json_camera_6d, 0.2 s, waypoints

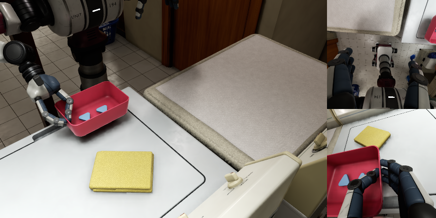R -296 31 864, 56 83 2, -77 52 -37, 0, tips 0 -10 144, 23 4 146, 0 5 146, -23 6 146. L -26 -348 1003, -1 74 67, -75 44 -49, 126, tips 0 76 145, 23 -74 147, 0 -74 147, -23 -74 147. Camera 1738, 1 -74 -67
{"right": {"position": [-0.296, 0.031, 0.864], "rotation": [0.319, -0.193, -0.928, -0.768, 0.522, -0.372], "gripper": 0.000, "thumb": [0.000, -0.010, 0.144], "index": [0.023, 0.004, 0.146], "middle": [0.000, 0.005, 0.146], "ring": [-0.023, 0.006, 0.146]}, "left": {"position": [-0.026, -0.348, 1.003], "rotation": [0.657, 0.511, -0.554, -0.754, 0.439, -0.489], "gripper": 0.126, "thumb": [0.000, 0.076, 0.145], "index": [0.023, -0.074, 0.147], "middle": [0.000, -0.074, 0.147], "ring": [-0.023, -0.074, 0.147]}}

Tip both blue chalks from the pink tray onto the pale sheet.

{"right": {"position": [-0.296, 0.028, 0.862], "rotation": [0.317, -0.192, -0.929, -0.768, 0.523, -0.370], "gripper": 0.000, "thumb": [0.000, 0.016, 0.129], "index": [0.023, -0.009, 0.139], "middle": [0.000, -0.008, 0.140], "ring": [-0.023, -0.008, 0.140]}, "left": {"position": [-0.026, -0.348, 1.003], "rotation": [0.657, 0.511, -0.555, -0.754, 0.439, -0.489], "gripper": 0.126, "thumb": [0.000, 0.076, 0.145], "index": [0.023, -0.074, 0.147], "middle": [0.000, -0.074, 0.147], "ring": [-0.023, -0.074, 0.147]}}
